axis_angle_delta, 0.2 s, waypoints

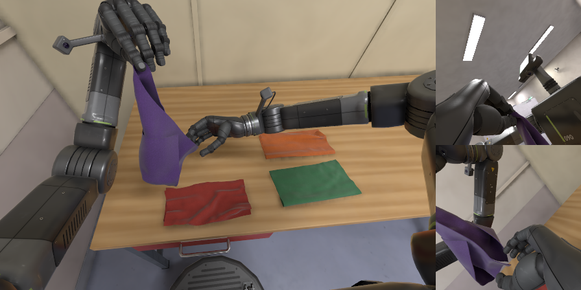R 383 14 1027, -70 70 -16, 70 71 0, 34, tips 15 22 124, 21 72 125, 4 72 125, -12 72 121, -28 75 109. L 360 75 1253, -80 -46 -38, 32 20 -93, 0, tips 15 -42 125, 20 -54 127, 5 -44 123, -12 -47 122, -28 -49 109. Base. Head -6 49. Camera 87 -9 1389, 63 -7 -77, -10 -99 0

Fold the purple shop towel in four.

right position: -0.4 0.2 -0.2; rotation: 0.10 0.12 -0.99 0.1; gripper: 3.5; thumb: 0.0 0.0 0.0; index: 0.0 0.0 0.0; middle: 0.0 0.0 0.0; ring: 0.0 0.1 0.0; little: 0.0 0.1 0.0
left position: 0.1 -0.1 0.0; rotation: 0.01 0.13 0.99 0.5; thumb: 0.3 -2.6 -1.1; index: 0.0 1.8 -0.7; middle: 0.0 0.2 -0.1; little: 0.0 0.0 0.0
base: -0.1 0.0 0.0
